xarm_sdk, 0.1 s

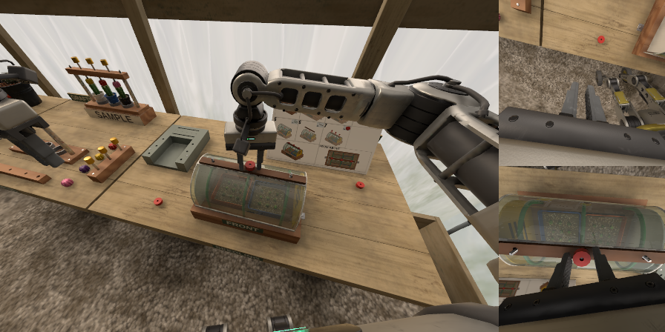R 424 -42 207, 0 0 -100, 7 100 0, 36. L 401 371 293, -1 -1 -100, -34 -94 1, 14. Base. Head -6 47. Camera 119 -8 532, 68 -7 -73, -10 -99 0
right.set_servo_cartesian([423.8, -42.1, 207.2, 180.0, 0.1, 176.3])
right.set_gripper_position(278)
left.set_servo_cartesian([401.1, 371.1, 292.9, 179.2, 0.1, -20.0])
left.set_gripper_position(106)
base.move(0.0, 0.0, 0.0)
head.move(-6.0, 47.0)

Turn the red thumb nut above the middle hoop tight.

right.set_servo_cartesian([423.8, -42.2, 207.2, 180.0, 0.1, 204.3])
base.move(-0.1, 0.1, 0.0)
head.move(-6.1, 47.0)
